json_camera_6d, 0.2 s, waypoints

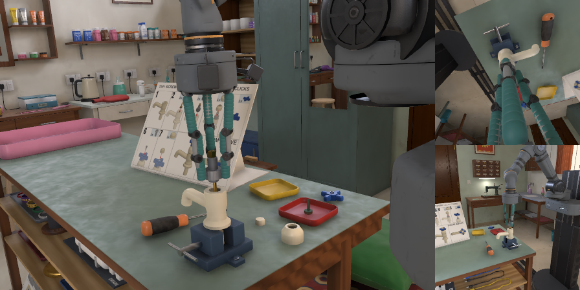R -8 42 681, 6 97 24, -90 -5 44, 31. Base. Camera 365, -6 -97 -24
{"arm": {"position": [-0.008, 0.042, 0.681], "rotation": [-0.437, 0.239, -0.867, -0.897, -0.047, 0.439], "gripper": 0.031}, "base": [0.000, 0.000, 0.000]}

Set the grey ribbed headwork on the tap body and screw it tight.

{"arm": {"position": [-0.007, 0.051, 0.683], "rotation": [-0.428, 0.240, -0.871, -0.902, -0.047, 0.430], "gripper": 0.022}, "base": [0.000, 0.001, 0.000]}
